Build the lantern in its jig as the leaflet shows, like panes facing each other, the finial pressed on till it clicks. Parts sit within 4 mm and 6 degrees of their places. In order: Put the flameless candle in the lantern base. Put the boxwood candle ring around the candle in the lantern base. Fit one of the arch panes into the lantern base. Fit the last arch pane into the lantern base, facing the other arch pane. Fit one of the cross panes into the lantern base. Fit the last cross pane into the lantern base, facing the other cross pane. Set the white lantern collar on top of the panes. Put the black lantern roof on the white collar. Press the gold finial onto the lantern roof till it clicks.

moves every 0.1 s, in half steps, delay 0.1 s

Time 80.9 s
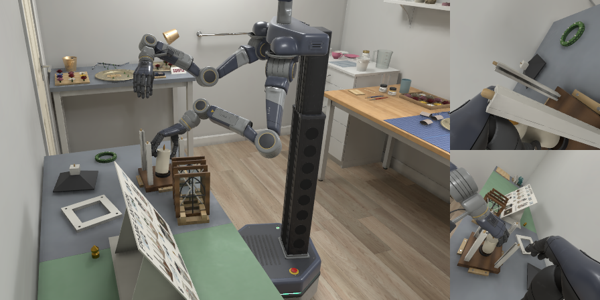C524 R420625662501598479501479402096t515488623i521606624m504606625r487607622l472604602e481618712 L441671611482592465596524512047t517484625i522422626m504422626r488410622l472408608e542648593

hold
hold
L498498499510500493500
L496498495518500486500
L496498495519500484500
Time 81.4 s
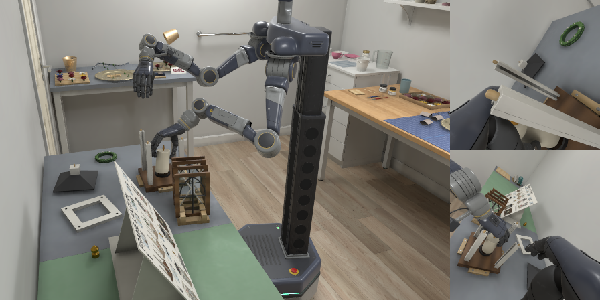C524 R420625662501598479501479402096t515488623i521606624m504606625r487607622l472604602e481618712 L441671611487595471598518513047t517484625i522422626m504422626r488410622l472408608e540647591

L497498498517500488500
L498496499510500493500
hold
hold
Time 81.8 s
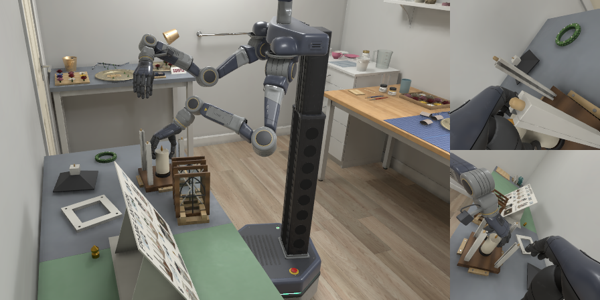C524 R420625662501598479501479402096t515488623i521606624m504606625r487607622l472604602e481618712 L440671610493598480598510515047t517484625i522422626m504422626r488410622l472408608e538645590

hold
L503504502e500498497
L500512503e503500500
L502514501e503502502
L503510502
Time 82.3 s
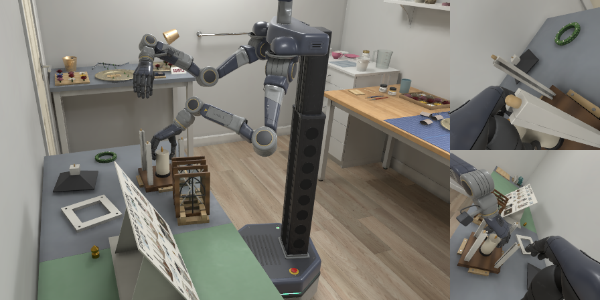C524 R420625662501598479501479402096t515488623i521606624m504606625r487607622l472604602e481618712 L440673610493598480598510514047t517484625i522422626m504422626r488410622l472408608e538645590

L503506502
hold
hold
hold
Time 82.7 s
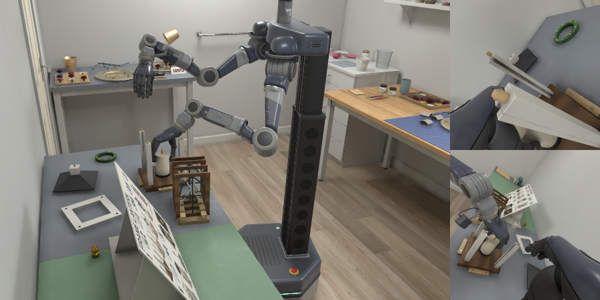C524 R420625662501598479501479402096t515488623i521606624m504606625r487607622l472604602e481618712 L440674610493598479598510515047t517484625i522422626m504422626r488410622l472408608e539645590

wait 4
L500500503t500497500i500502500m500501500
Lt501500500i500501500m500501500
Lt500502500i500498500m500498500r500498500l500499499
Lt500503500i500497500m500497500r500497500l500497499
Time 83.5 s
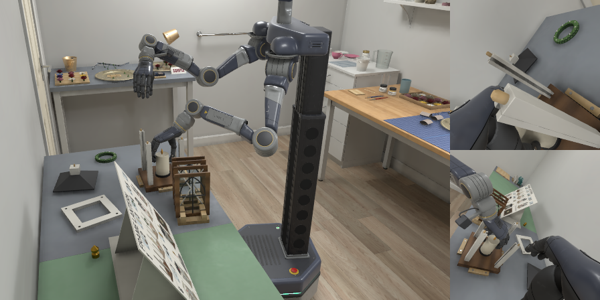C524 R420625662501598479501479402096t515488623i521606624m504606625r487607622l472604602e481618712 L440674610493598479598510515048t517485625i522422626m504422626r488410622l472408608e539645590

Lt500504500i500495500m500495500r500495500l500496498
Lt500507500i500492500m500493500r500493500l500495498
Lt499505500r500496500l500499499
Li499497500r500501500l499500500
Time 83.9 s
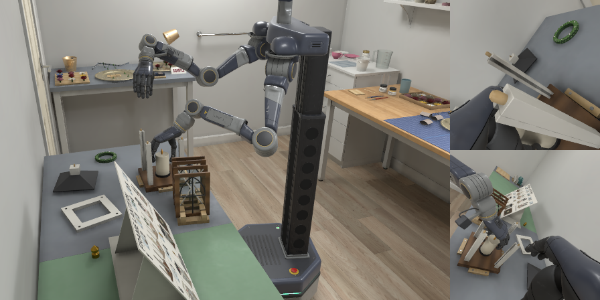C524 R420625662501598479501479402096t515488623i521606624m504606625r487607622l472604602e481618712 L440674611493598479598510515060t516490625i522415626m504416626r487404622l473405607e539645590

Lr500505500l500502501
Lt499501500r500506500l500503501
Li500500499r500506500l500502501
Lr500506500l500503501
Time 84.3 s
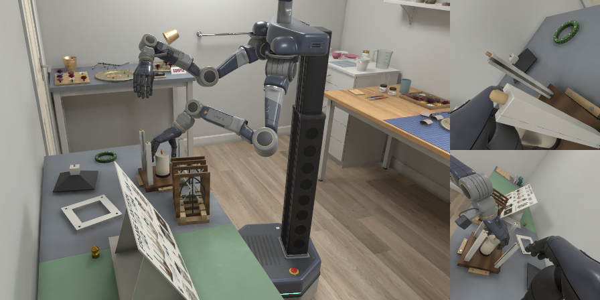C524 R420625662501598479501479402096t515488623i521606624m504606625r487607622l472604602e481618712 L440674610493598479598510515064t515492625i521413626m504414626r488409622l473409609e539645590

Lr500504500
hold
L503488502
L503472502
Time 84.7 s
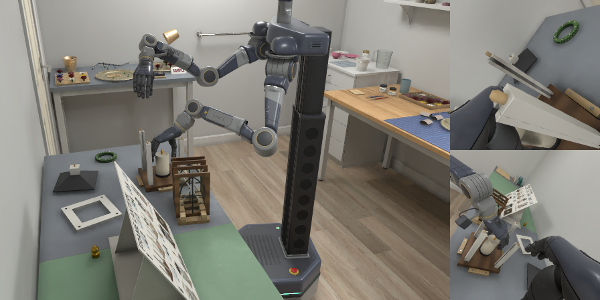C524 R420625662501598479501479402096t515488623i521606624m504606625r487607622l472604602e481618712 L440674610493598479598510515064t515493625i521413625m504414626r488413622l473411609e539645590

L502450501
L502428501
L502416501e466464475
L503408502e460456473
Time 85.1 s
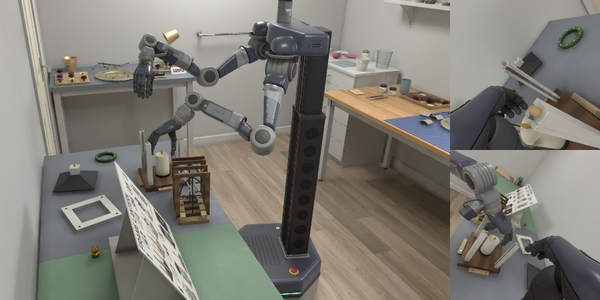C524 R420625662501598479501479402096t515488623i521606624m504606625r487607622l472604602e481618712 L440662610493598480598510515064t515493625i521413625m504414626r488413622l473411609e533640587

L502404501e456452475
L500404503e454450478
L502404504e454446481
L503404502
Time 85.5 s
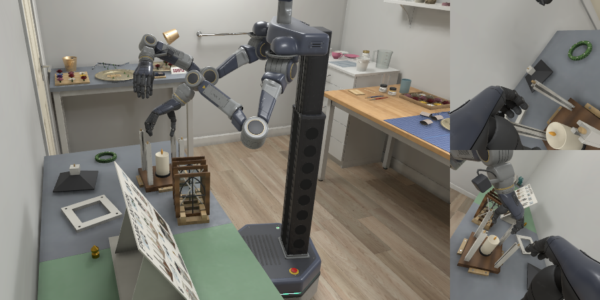C524 R420625662501598479501479402096t515488623i521606624m504606625r487607622l472604602e481618712 L440641610493598479598511514064t515493625i521413625m504414626r488413622l473411609e524629582

L502414501
L502434501
L503458502
L503482502
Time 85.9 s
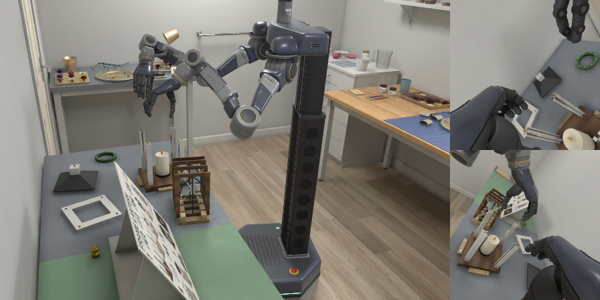C524 R420625662501598479501479402096t515488623i521606624m504606625r487607622l472604602e481618712 L440625610493598479598510515064t515493625i521413625m504414626r488413622l473411609e517621580

hold
L502498501
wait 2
B500499501
B502495508
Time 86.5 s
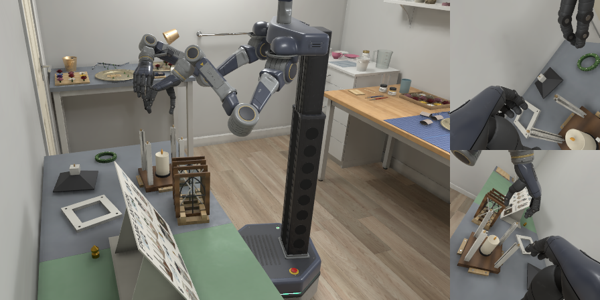C524 R420625662501598479501479402096t515488623i521606624m504606625r487607622l472604602e481618712 L441624610493598480598510515064t515493625i521413625m504414626r488413622l473411609e517620580

B506488520
B510479535
B514471548
B517465558
